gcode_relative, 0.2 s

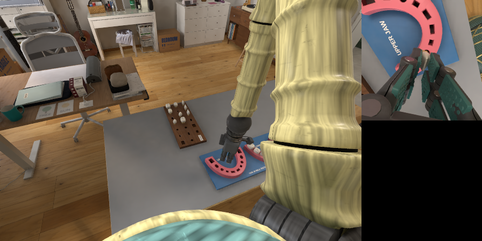R 394 -443 135, 0 1 -100, -66 75 0, 12. Base. Head -30 45. Camera 120 -41 811, 61 -35 -71, -50 -87 0

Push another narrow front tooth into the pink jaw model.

G91 G1 X-15.5 Y0.2 Z-10.2 A0.1 B-0.4 C2.3 S0.5
